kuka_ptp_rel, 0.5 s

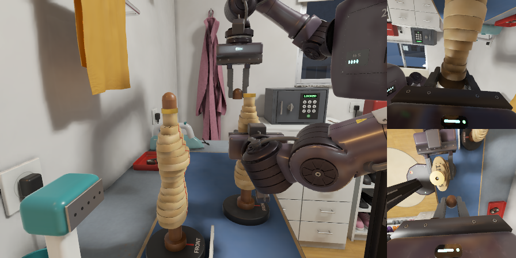R joints 132 25 -116 107 -72 32 -80, 479 -92 319, 0 0 -100, 93 -37 0, 25. L joints 72 39 -106 86 4 62 62, 470 -38 218, -35 -94 0, 94 -35 0, 55. Torso joints 836. Base. Camera 731 435 350, -23 -95 -21, -97 24 -2

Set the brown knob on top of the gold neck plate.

R: PTP_REL {A1 4.54, A2 -6.41, A3 0.89, A4 -2.49, A5 1.99, A6 6.16, A7 4.51}
R: GRIP(0.0)
L: GRIP(45.2)
